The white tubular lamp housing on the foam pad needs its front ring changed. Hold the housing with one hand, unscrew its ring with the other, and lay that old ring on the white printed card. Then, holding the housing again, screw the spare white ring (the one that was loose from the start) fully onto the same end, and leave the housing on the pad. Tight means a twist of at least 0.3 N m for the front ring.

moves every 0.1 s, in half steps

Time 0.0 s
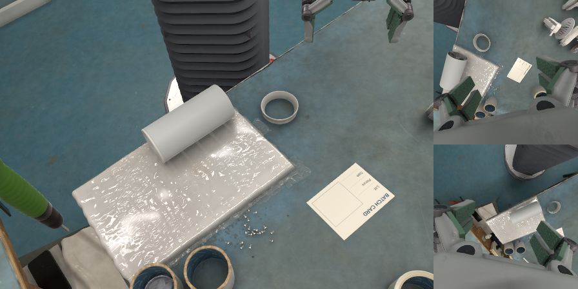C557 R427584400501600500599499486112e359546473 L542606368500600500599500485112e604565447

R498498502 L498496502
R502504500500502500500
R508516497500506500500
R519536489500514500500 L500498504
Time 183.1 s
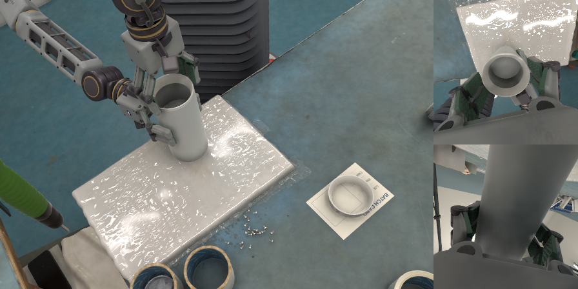C557 R463659368584500445555500584089e347632469 L463633370500600499425500434088e554578414

L502500502500554500500e496506498
L502500504500552500500
L502500504500552500500
L502500504500552500500
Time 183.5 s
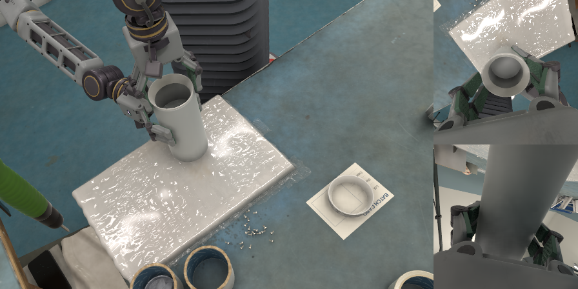C557 R463659368583500444556501583089e347633470 L463633370500600499407500464088e554579414

R502496502500500500500 L502498502500500500500
hold
hold
hold
hold
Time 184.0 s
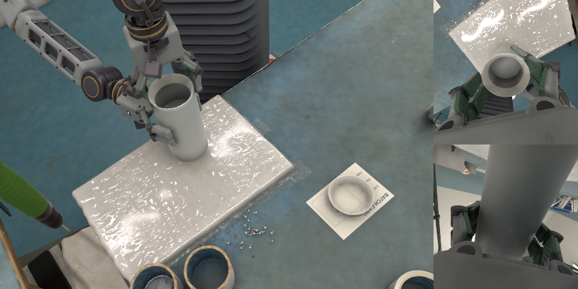C557 R463659368584500446554500584089e347632469 L463633370500600499408500462088e554580414

R502496502500506500500 L502498502500498500500
L502498502500508500500
L502498502500518500500e496500500
L502498502500526500500
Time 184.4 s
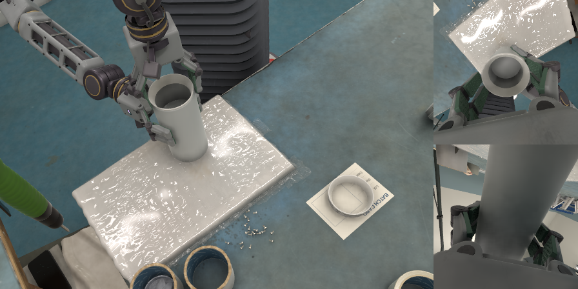C557 R463659368582500443557501582089e347635471 L463633370500600499406500466088e554579414

L502498504500530500500
L502498502500522500500
R502496502
hold
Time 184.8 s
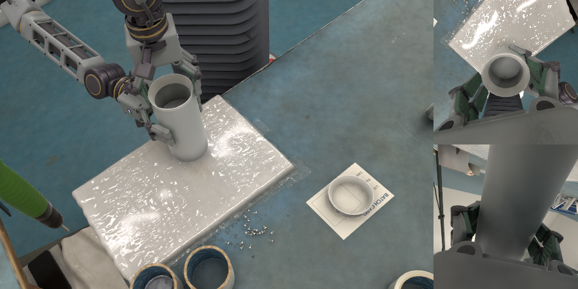C557 R462659368582500442558500582089e348636471 L463633370500600499402500479088e554580413

hold
L502498504500504500524
hold
hold
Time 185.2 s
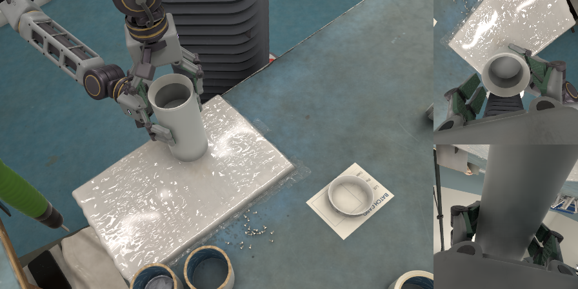C557 R462659368582500443557500582089e347634470 L463633370500600500402500479103e554580413

hold
hold
R502496502500498500500
L502490502
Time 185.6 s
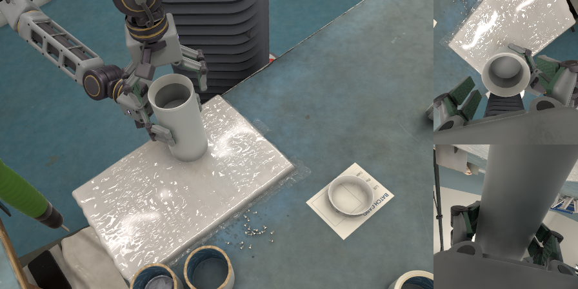C557 R462659368583500444556500583089e347634470 L463633370500600500402500480112e554580413

L502478502
L506460500
L512442501
L532438498e515476509
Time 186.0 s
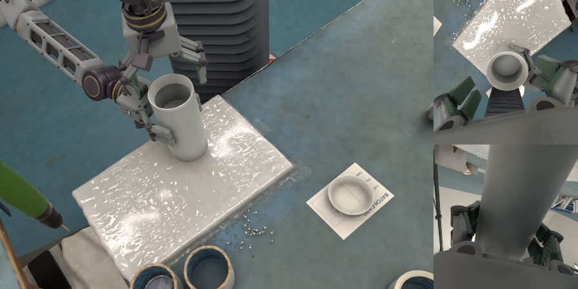C557 R462659368583500444556500583089e347633470 L464628370500600500402500480112e555578414

L554448498e535480512
R502490502 L579462495e555490516
R504478502 L593472492e567500519
R504466502506506500500 L599478491e569502521
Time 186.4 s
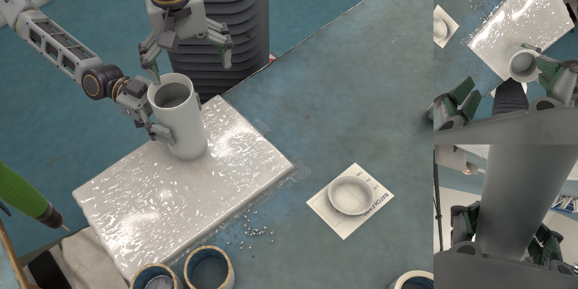C557 R462658368583500444556500583089e347633470 L476618369500600499402500480112e566574418

R504456502514512501500 L601480493e567504523
R504460504524518502500 L597480495e562506524
R506470506530524500500 L591480494e554506524
R506482506534528500500e523564522 L573484495
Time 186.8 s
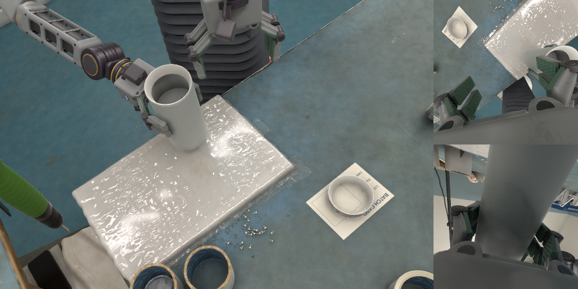C557 R463650368575510435566488574089e347636473 L498614367499600499402499480112e581575423

R504490504536530501500e531562510 L550488498
R502492502536532501500e534548496 L528492498
R502496504536532501500e537538487
R502498504536530501500
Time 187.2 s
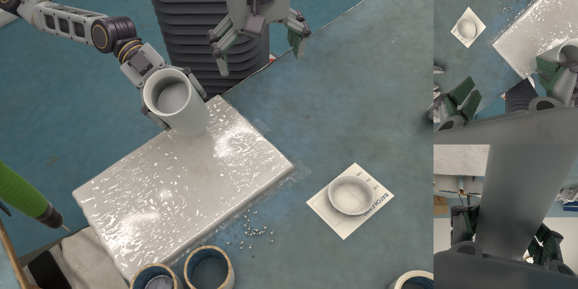C557 R463650368559530425580472552089e353647474 L506613366500600499402499480112e585576426

R502502506538530501500
R502506506538530503500e537504458
R504508506538530503500
R504510504538530503500
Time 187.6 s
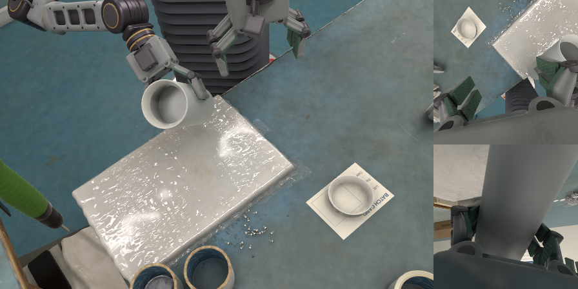C557 R463652369542550425589461524089e360649467 L506613366500600499402500480112e585575426

R502512504538530503500
R502512504536532503500
R502514506536532503500
R502516506538530501500
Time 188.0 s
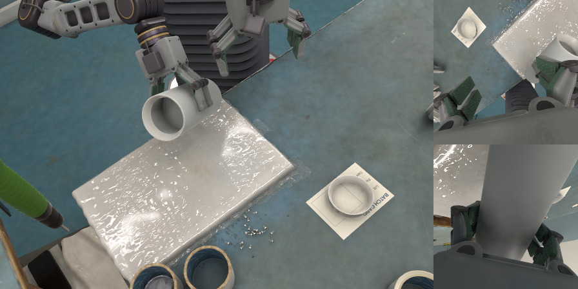C557 R464655369525570433591460492089e370649458 L506613366500600499402500480112e585575426

R502516506538530501500
R500516506538530501500
R502518506536530503500
R500520506536530503500e539472461
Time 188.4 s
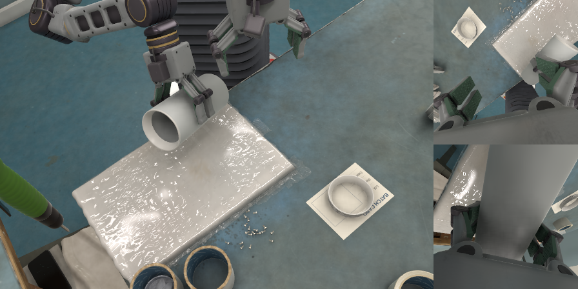C557 R464660370512586450586466463089e380647450 L506613366500600499402500480112e585575426

R500522506538532503500e533464460
R498520506538532501500e529460464
R501520508538530501500e532466468
R500520506536530501500e530464470
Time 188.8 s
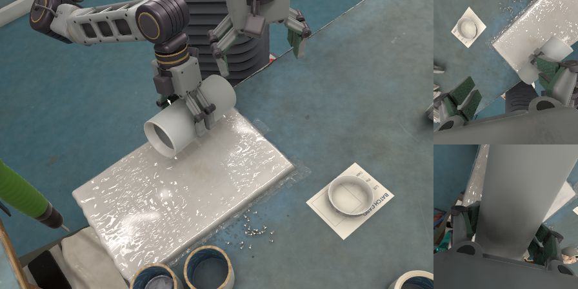C557 R465665371502597474575481437089e387640443 L506613366500600499402500480112e585575426

R500522506536530501500e532470474
R500524506532528500500e528472478
R500526506526522500500e517474483
R498524506518514499500e507478488
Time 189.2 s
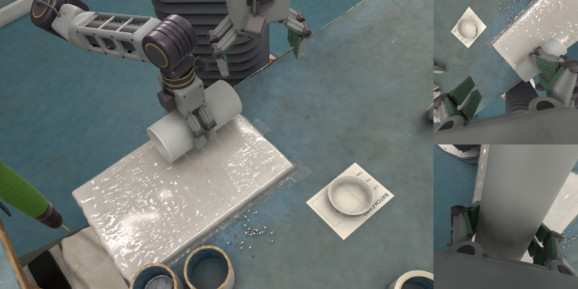C557 R465671372499600495562497422089e392634438 L506613366500600499402500480112e585575426

R498514504508508499500e500484494
R498506502e500492496
R498500502e500496498
hold
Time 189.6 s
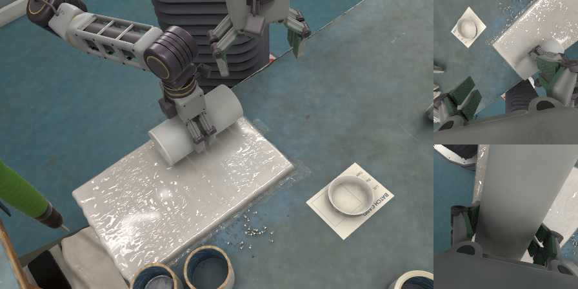C557 R465674372499600501558501419089e391632437 L506613366500600499402500480112e585575426

hold
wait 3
R498494504 L496496504
R496494504502500498500
L496496504
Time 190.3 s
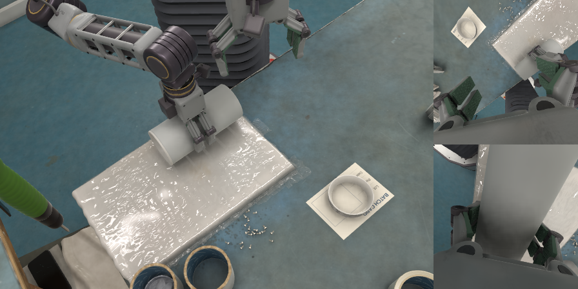C557 R465675373499600501558501419089e391632438 L505613366500600499402500480112e585575426

hold
hold
R500496502
R500498502498500500500
R500500502496500498500
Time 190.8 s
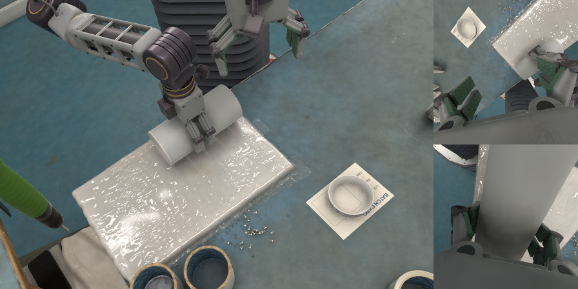C557 R465675373499600501558501419089e391632438 L505613366500600499402500480112e585575426

R498502502
R498502502
R498502502
R500502502
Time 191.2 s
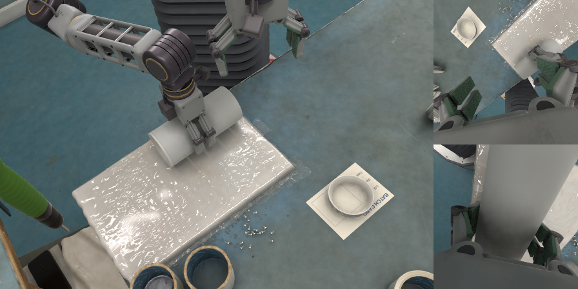C557 R465676373500600500558500419089e390633438 L505613366500600499402500480112e585575426

R500502502
R498500504
R498500504
R498502502
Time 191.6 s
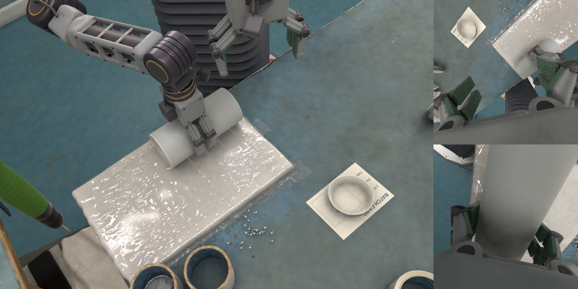C557 R465678373500600500558499419089e390633438 L505613366500600499402500480112e585575426

R498504502
R498494502
hold
hold
